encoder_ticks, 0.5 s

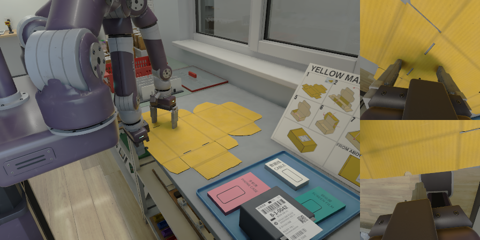R joints -52 49 37 105 0 -23 51, 252 57 804, 13 17 -98, 3 -99 -17, 0. L joints 1 56 31 81 2 16 23, 429 194 797, -7 -1 -100, 43 -90 -2, 94. Torso joints 791. Base. Camera -6 -657 1323, 45 75 -48, 84 -55 -6
1457,2607,2469,3242,2045,1781,2631,0,2059,2684,2399,2970,2067,2230,2308,94,791,0,0,2048

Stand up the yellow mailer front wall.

1457,2606,2469,3243,2044,1782,2631,0,2059,2671,2426,3007,2037,2195,2334,94,791,0,0,2048
